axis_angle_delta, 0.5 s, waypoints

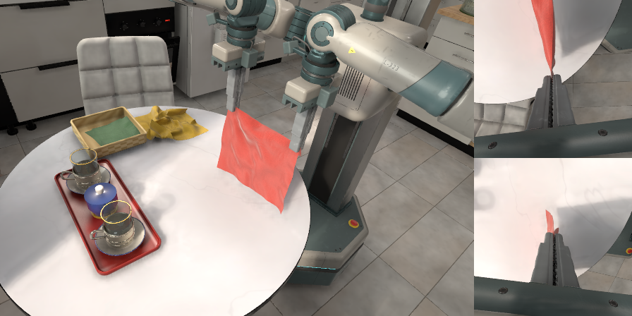R 529 -73 970, 1 0 -100, -100 0 -1, 2. L 525 135 973, 0 0 -100, -100 0 0, 2. Camera 1058 428 1409, -58 -50 -64, -72 69 11

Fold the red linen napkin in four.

right position: -4.1 -7.3 0.2; rotation: -0.55 0.83 -0.09 0.4; gripper: 0.6
left position: -3.8 -6.8 0.2; rotation: -0.61 0.77 -0.20 0.3; gripper: 0.5
